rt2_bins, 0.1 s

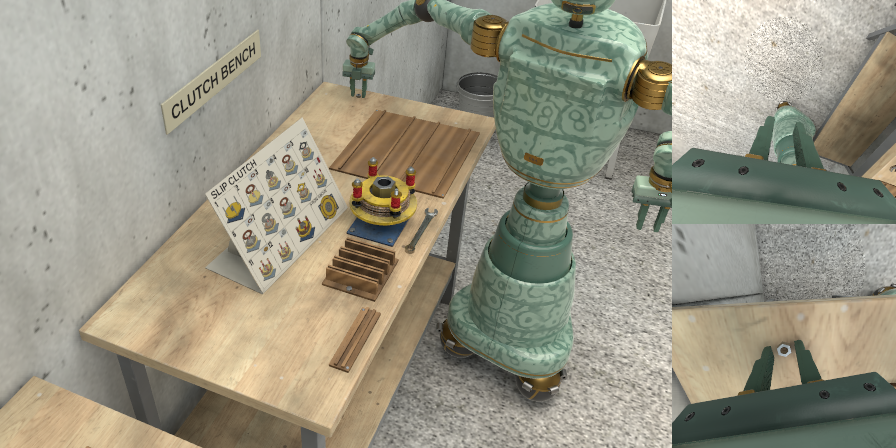R -15 -765 7, 0 0 -100, -41 91 0, 30. L 370 390 216, 0 0 -100, 42 -91 0, 27. Base. Camera 1834 630 1273, -60 -49 -63, -63 78 -1

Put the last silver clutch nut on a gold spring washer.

0 128 128 128 128 128 128 255 128 128 128 128 128 128 191 128 128 128
